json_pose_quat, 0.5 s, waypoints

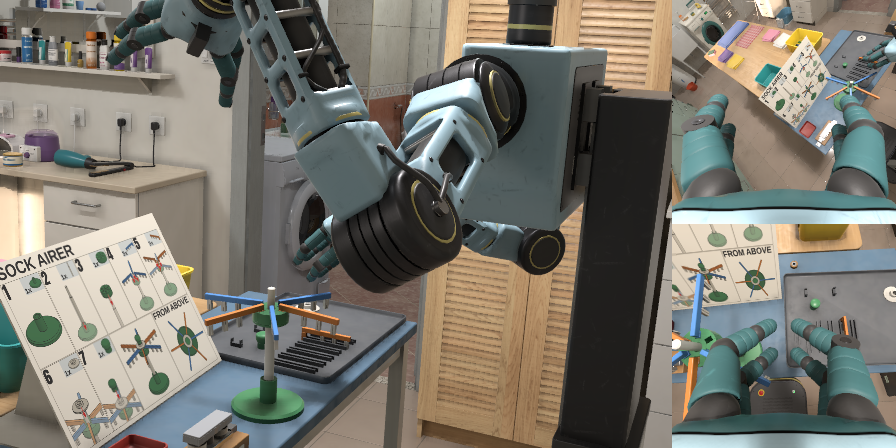R 402 -69 215, 66 -1 -75, -3 -100 -1, 14, tips 19 -15 131, 19 15 131, -19 15 131, -19 -15 131. L 367 379 563, 68 -47 -56, -71 -62 -33, 112, tips 19 66 131, 19 -66 131, -19 -66 131, -19 66 131. Base. Camera -215 1207 614, 40 -89 -22, -91 -42 5
{"right": {"position": [0.402, -0.069, 0.215], "rotation": [0.001, 0.935, -0.015, 0.356], "gripper": 0.014, "thumb": [0.019, -0.015, 0.131], "index": [0.019, 0.015, 0.131], "middle": [-0.019, 0.015, 0.131], "ring": [-0.019, -0.015, 0.131]}, "left": {"position": [0.367, 0.379, 0.563], "rotation": [0.044, 0.772, -0.432, 0.465], "gripper": 0.112, "thumb": [0.019, 0.066, 0.131], "index": [0.019, -0.066, 0.131], "middle": [-0.019, -0.066, 0.131], "ring": [-0.019, 0.066, 0.131]}, "base": [0.000, 0.000, 0.000]}

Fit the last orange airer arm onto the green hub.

{"right": {"position": [0.461, -0.243, 0.073], "rotation": [0.001, 0.936, -0.006, 0.353], "thumb": [0.019, -0.015, 0.132]}, "left": {"rotation": [0.044, 0.772, -0.431, 0.464]}}
